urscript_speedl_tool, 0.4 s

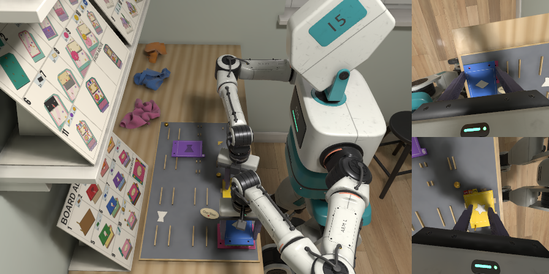R 111 1015 755, 0 100 0, 95 0 -32, 46. L 109 990 556, 0 100 0, -100 0 1, 88. Base. Camera 1863, 0 71 70, 100 -1 0

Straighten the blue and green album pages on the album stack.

speedl(in_tool([0.073, -0.155, -0.039, 0.01, 0.00, 0.68]), a=5) # right
rq_move(58) # right
speedl(in_tool([-0.091, -0.001, 0.001, 0.00, 0.00, 0.00]), a=5) # left
rq_move(103) # left
set_base([0.000, 0.000, 0.000])
